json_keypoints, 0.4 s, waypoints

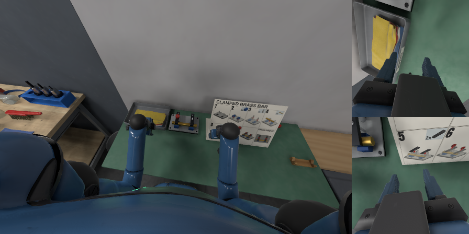R 457 -178 971, 36 0 -93, 12 -99 5, 56. L 445 222 973, 38 0 -93, -92 -8 -37, 58. Base. Head 9 54. Camera 102 15 1621, 58 8 -81, 15 -99 0
{"right": {"points": [413.1, -177.7, 1083.0, 452.3, -140.4, 969.4, 461.5, -215.7, 973.2]}, "left": {"points": [399.5, 221.9, 1084.4, 408.4, 218.5, 958.5, 480.8, 225.1, 987.8]}, "base": [0.0, 0.0, 0.000], "head": [0.150, 0.950]}

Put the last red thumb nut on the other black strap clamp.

{"right": {"points": [413.5, -180.3, 1082.4, 452.6, -142.7, 968.9, 461.8, -217.9, 972.5]}, "left": {"points": [400.0, 219.3, 1084.8, 408.8, 216.4, 958.9, 481.2, 222.8, 988.2]}, "base": [1.0, -66.2, 0.001]}
